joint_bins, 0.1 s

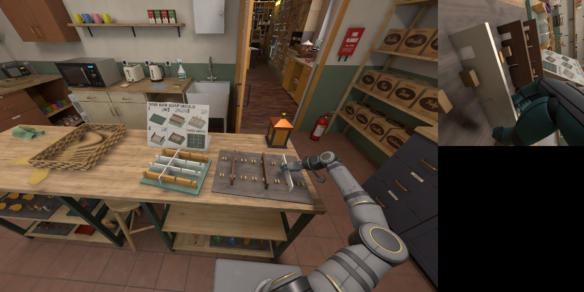R joints 68 84 88 67 -44 65 -107, 589 -163 45, 50 -3 -87, 6 100 0, 26, tips 13 20 104, 18 59 105, 4 58 105. Torso joints 522. Base. Head 5 39. Camera 25 165 646, 78 6 -63, 8 -100 0

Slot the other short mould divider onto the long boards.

128 128 128 128 128 128 128 65 128 130 128 128 126 128 128 126 127 128 128 128 128 128 128
